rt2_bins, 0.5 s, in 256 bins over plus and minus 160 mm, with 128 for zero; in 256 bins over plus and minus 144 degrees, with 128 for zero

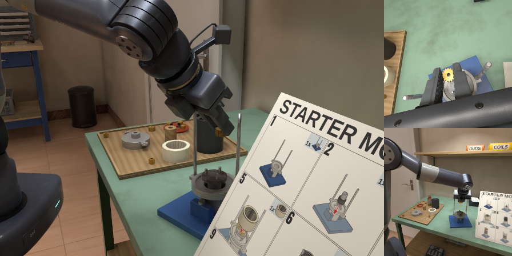R 573 -67 179, 46 45 -76, 70 -72 0, 18. Camera 577 -656 394, -9 93 -35, 100 9 -1

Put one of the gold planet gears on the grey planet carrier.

0 128 128 89 128 128 128 255
